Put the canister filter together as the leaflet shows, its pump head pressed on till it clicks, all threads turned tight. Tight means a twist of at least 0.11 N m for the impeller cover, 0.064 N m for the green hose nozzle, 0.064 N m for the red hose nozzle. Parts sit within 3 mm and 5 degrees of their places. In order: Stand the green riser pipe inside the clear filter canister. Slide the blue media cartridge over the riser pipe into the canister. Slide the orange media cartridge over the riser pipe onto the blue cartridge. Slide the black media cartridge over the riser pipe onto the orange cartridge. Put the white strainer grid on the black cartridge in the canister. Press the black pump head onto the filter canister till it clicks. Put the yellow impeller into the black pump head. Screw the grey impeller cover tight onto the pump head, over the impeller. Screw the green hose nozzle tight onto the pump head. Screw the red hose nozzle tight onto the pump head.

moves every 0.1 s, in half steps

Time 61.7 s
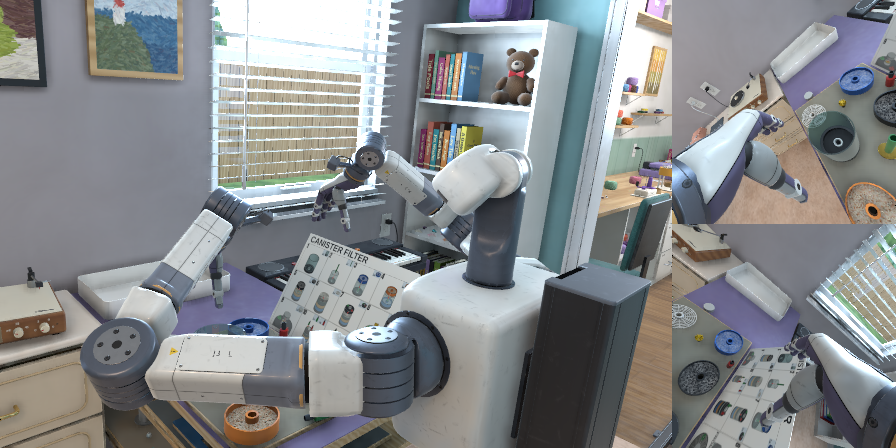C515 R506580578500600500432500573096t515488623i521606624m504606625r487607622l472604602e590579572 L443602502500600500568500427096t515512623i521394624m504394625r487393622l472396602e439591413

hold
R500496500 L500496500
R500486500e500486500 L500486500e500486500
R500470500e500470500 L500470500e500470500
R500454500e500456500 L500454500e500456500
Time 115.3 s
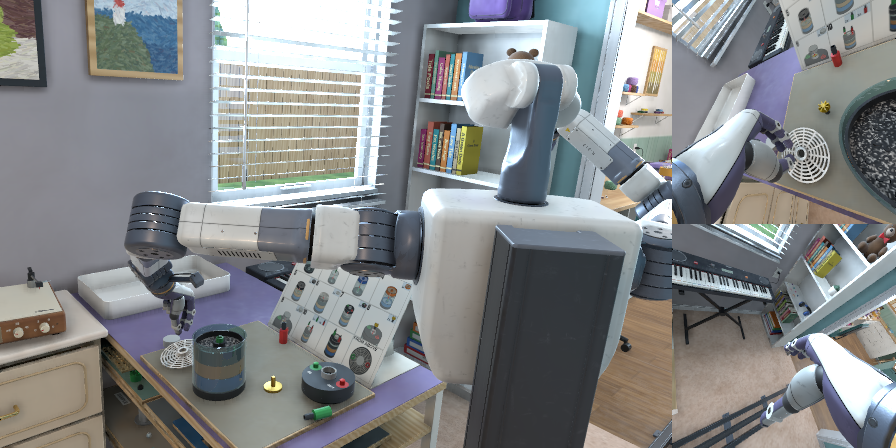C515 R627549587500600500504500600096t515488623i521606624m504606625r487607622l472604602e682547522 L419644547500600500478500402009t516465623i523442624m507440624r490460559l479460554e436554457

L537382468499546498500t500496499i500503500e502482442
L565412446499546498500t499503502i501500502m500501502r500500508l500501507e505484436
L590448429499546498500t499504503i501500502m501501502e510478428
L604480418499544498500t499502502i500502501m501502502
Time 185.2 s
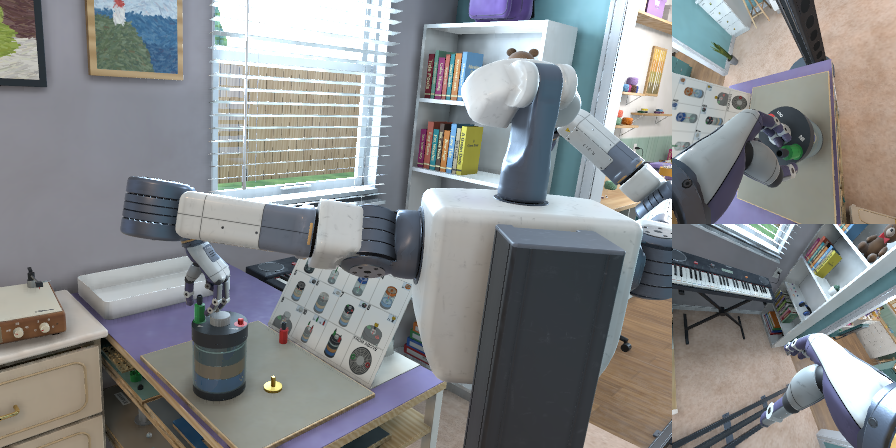C515 R627549587500600500504500600096t515488623i521606624m504606625r487607622l472604602e682547522 L436618524475597507406474524033t515478624i524429625m506429625r490460563l478460556e437546453

L499496503500402500500m501500500r500500502
L498498504500388500500
L499500505500382500500l501500501
L498500504500382500500
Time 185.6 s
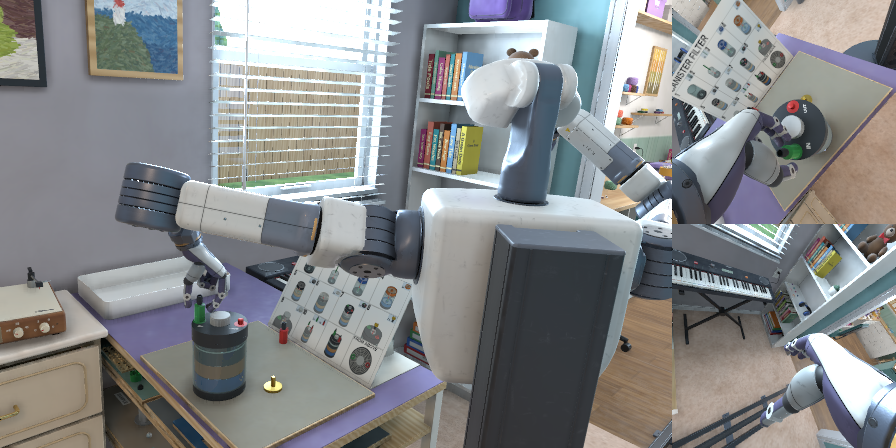C515 R627549587500600500504500600096t515488623i521606624m504606625r487607622l472604602e682547522 L436617524478596486418474450033t515478624i524429625m507429625r490460566l478460558e438540446

L498498504502382499500l500501501
L495498503502384499500l500501501
L496500500500392500500
L496500500500398500500e517450497
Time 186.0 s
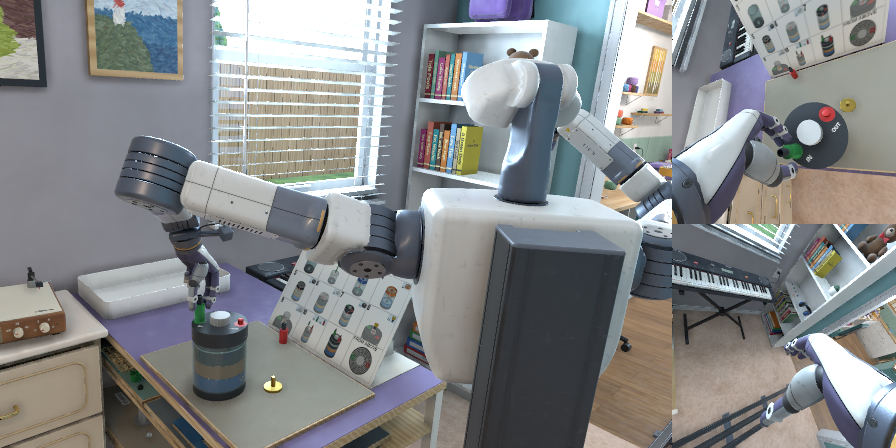C515 R627549587500600500504500600096t515488623i521606624m504606625r487607622l472604602e682547522 L436617524494596474478473406033t515478624i524429625m507429625r490460566l479461560e442530441

L497500502501402502500
L497500502503406501500
L497500499502408499500
L496500498502406499500
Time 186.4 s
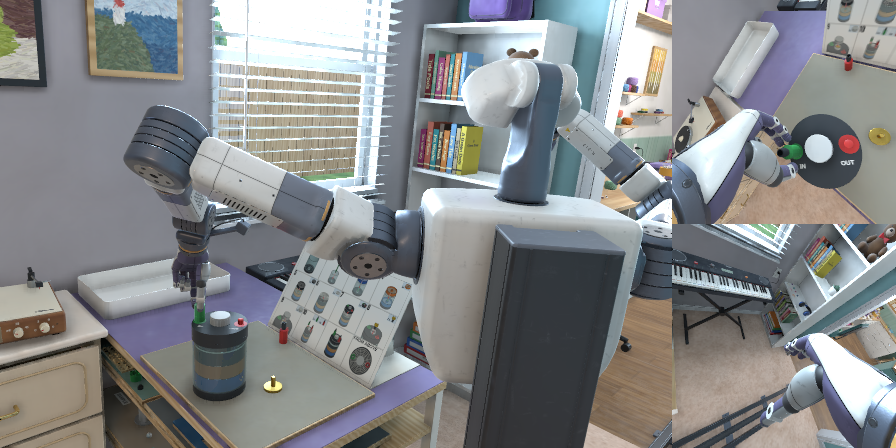C515 R627549587500600500504500600096t515488623i521606624m504606625r487607622l472604602e682547522 L436617524510597476539474412033t515478624i524429625m507429625r490460566l479461560e445520444

L498500497500402500500
L498500497500396500500
L496500498500388500500
L497500495500382500500
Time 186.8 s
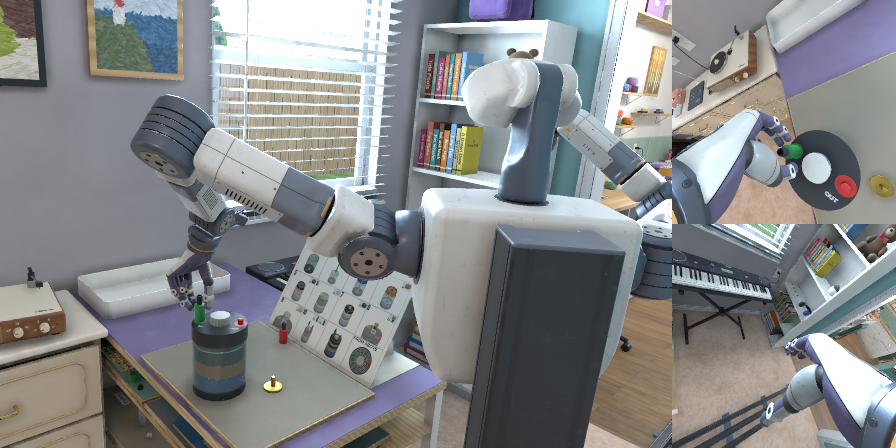C515 R627549587500600500504500600096t515488623i521606624m504606625r487607622l472604602e682547522 L436617524523597489587474459033t515478624i524429625m507429625r490460566l479461560e445518449

L497500495500380500500
L500502496502380499500
L501502495502380499500
L503500493499380498500
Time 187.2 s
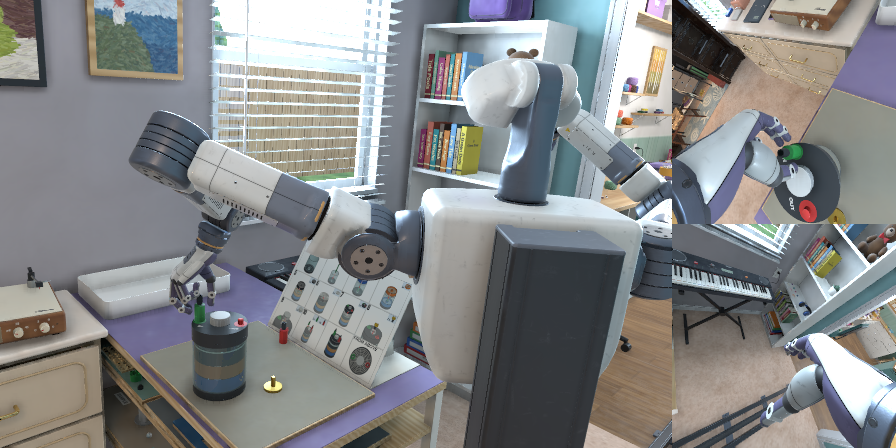C515 R627549587500600500504500600096t515488623i521606624m504606625r487607622l472604602e682547522 L436617523524597510589474536033t515478624i524429625m507429625r490460566l479461560e442525455

L504500495499382498500t500496500i500503500m500504500
L503504498500412500500t500494500i500505500m500505500
L502508499500446500500m500505500
L502506499500478500500t500495500i500505500m500505500
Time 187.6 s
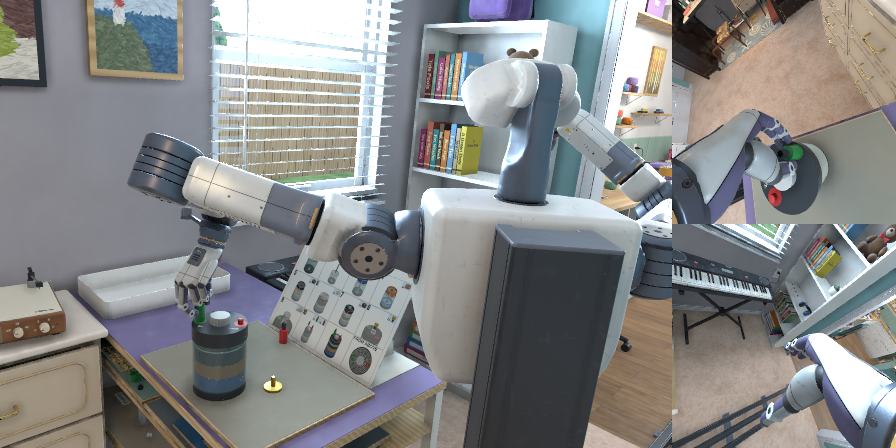C515 R627549587500600500504500600096t515488623i521606624m504606625r487607622l472604602e682547522 L436618523513597522551474582024t515473625i524433625m507434625r490460566l479461560e439532459

Lt500495500i500505500m500505500
L500500500500500500500t501500500i500505500m500505500
Lt500501500i500505500m500505500
Lt500495499i499501500m500501500
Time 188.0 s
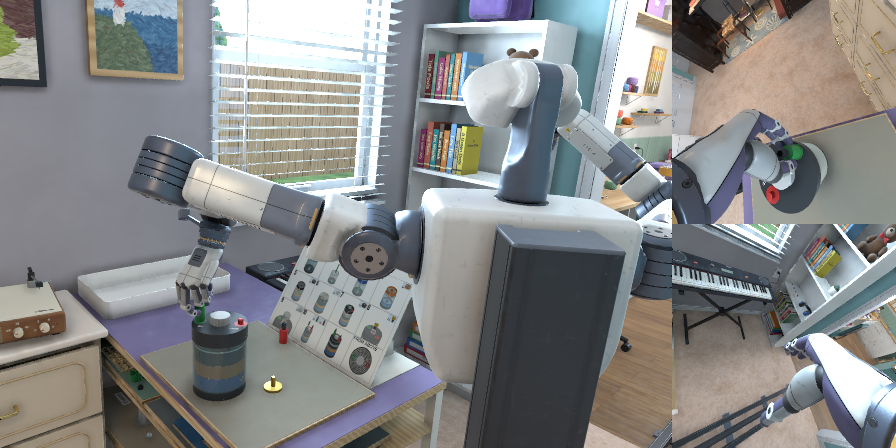C515 R627549587500600500504500600096t515488623i521606624m504606625r487607622l472604602e682547522 L436618523513597522549474584020t515473625i524438626m507438626r490460566l479461560e439533459

L498500501500512500500t501488497i499503499m499503498r500500499l500500499
L498500504500540500500t502482495i499505498m499505497r500500497l501500497
L497500502500572500500t502481494i499507497m499507496
L497500502500598500500r500500497l501499497
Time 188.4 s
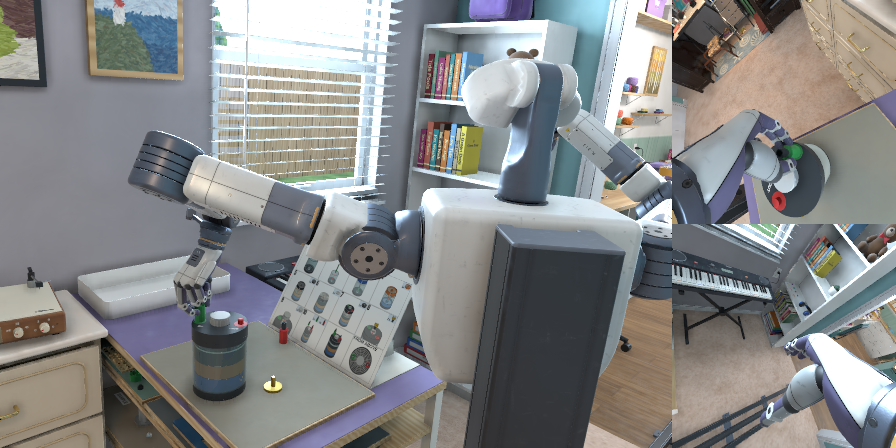C515 R627549587500600500504500600096t515488623i521606624m504606625r487607622l472604602e682547522 L436618523518597518568474569017t515470624i524438625m506438625r490460563l479461557e440530458

L496500505500612500500t501483495i499508498m500508497r500500497l501499497
L499500505500616500500
L499500505500618500500r500500497l500500498
L501500506500618500500
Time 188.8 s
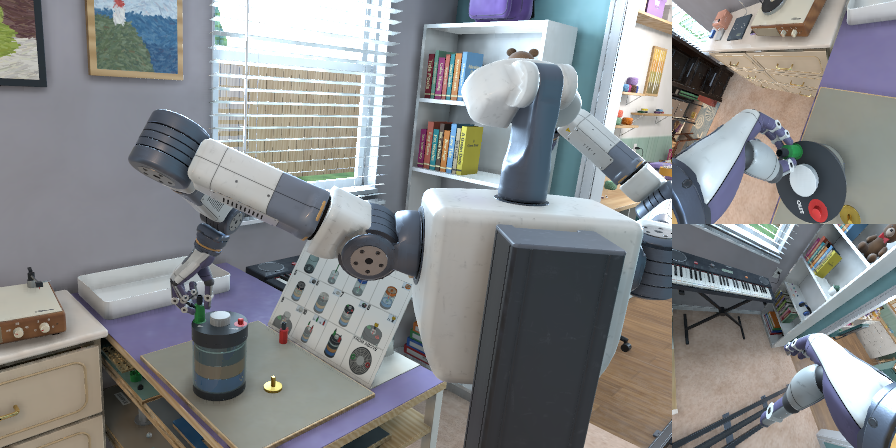C515 R627549587500600500504500600096t515488623i521606624m504606625r487607622l472604602e682547522 L436618523526597499597474499017t515470624i524438626m506438625r490460560l479460554e443522452

L501500506500616500500t500484495r500499497l500500498
L503500505502614499500
L505500504502608499500
L504502502500600500500i498508497r499499498l500499499
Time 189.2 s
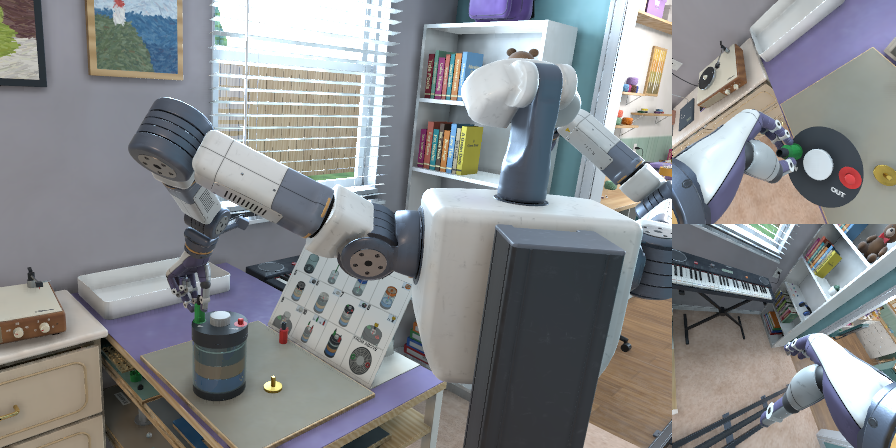C515 R627549587500600500504500600096t515488623i521606624m504606625r487607622l472604602e682547522 L436618524518597482568474431017t515470624i524438626m506438625r491459558l479460552e445519447

L505502501500590500500
L505500501500588500500e488534477
L505502501500590500500r500498499l500499499
L506502499500592500500
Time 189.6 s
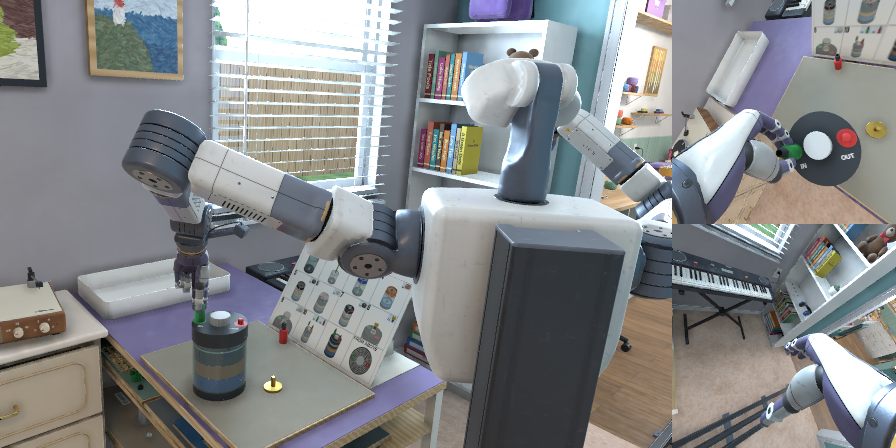C515 R627549587500600500504500600096t515488623i521606624m504606625r487607622l472604602e682547522 L436618524504597475515474404017t515470624i524438625m506438625r490458556l478459551e443524442

L506502499497596499500
L506502499497604499500
L507502496498612501500
L506502494500616500500
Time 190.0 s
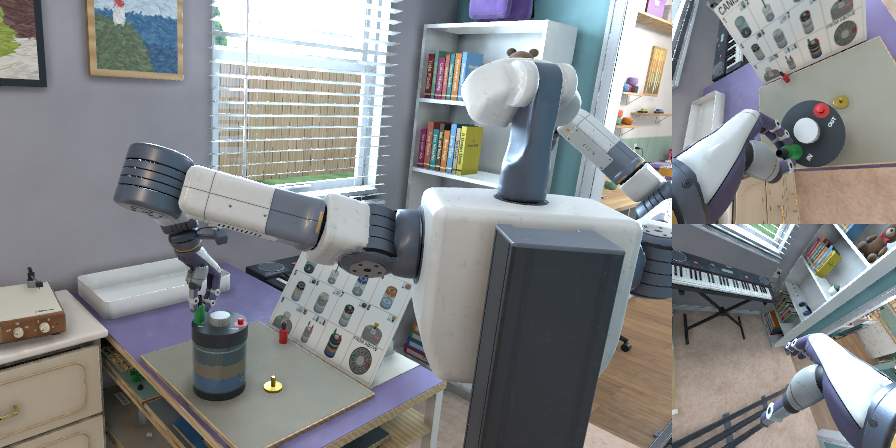C515 R627549587500600500504500600096t515488623i521606624m504606625r487607622l472604602e682547522 L436619524489597477458474413017t515470624i524438625m506438625r490457556l478458551e440535442

L506502494498618501500
L503502493498618501500
L503502493498618501500
L500502493498618501500
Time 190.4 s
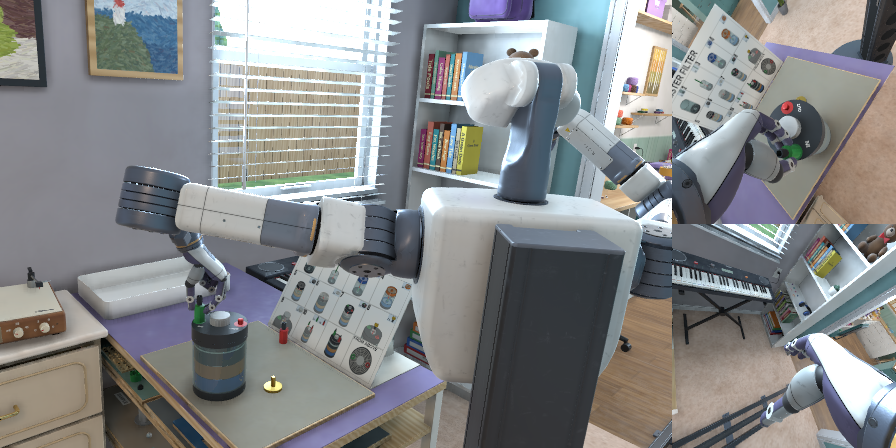C515 R627549587500600500504500600096t515488623i521606624m504606625r487607622l472604602e682547522 L436619524475597495406474480016t517470624i523439625m506439625r490457556l478458551e437543449

L500502493498598501500t496484495
L500502496498566501500
L498502497498534501500t491483495m501505498
hold
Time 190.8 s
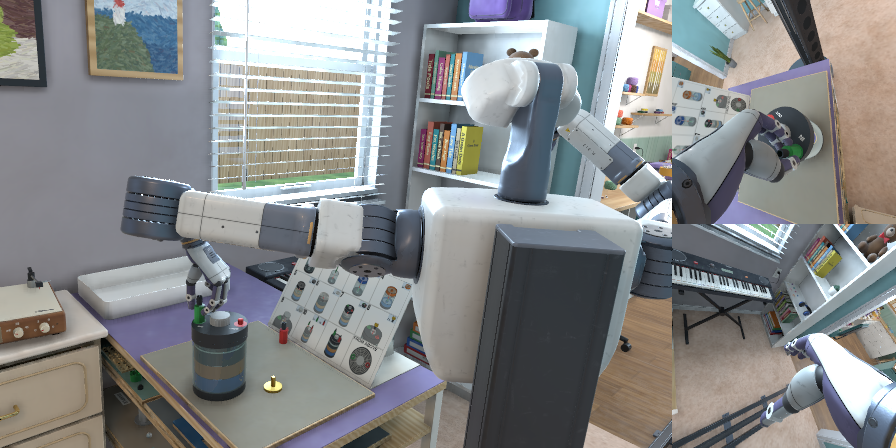C515 R627549587500600500504500600096t515488623i521606624m504606625r487607622l472604602e682547522 L437619524476597508407474528015t522470624i523439625m505441625r490457556l478458551e437547453

Lt488484495
Li500505499m500507497
hold
hold
L499500503t495492497i499502499m500504498
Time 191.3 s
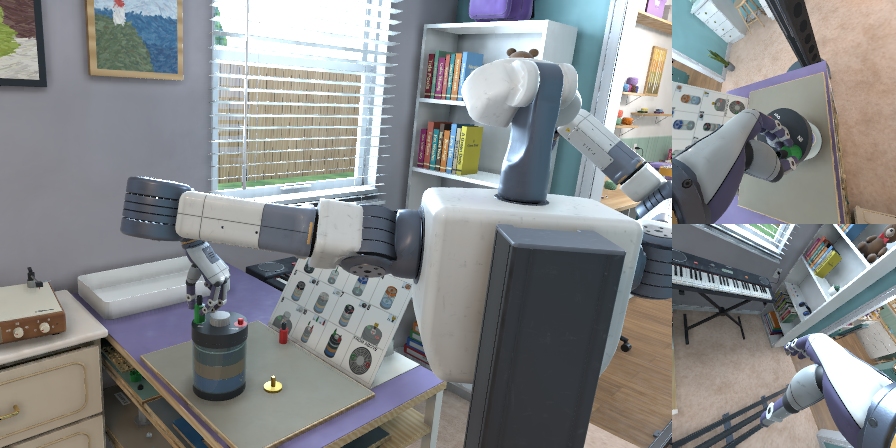C515 R627549587500600500504500600096t515488623i521606624m504606625r487607622l472604602e682547522 L436619523476597508408475529015t519469625i524441625m506439625r490457556l478458551e437547453

Lt501500500i499500500m501500500
Lt500502500i500497500m500498500
L501494502500498500500t500501500i500499500m500499500
L501468502500488500500t499503500i500497500m500497500
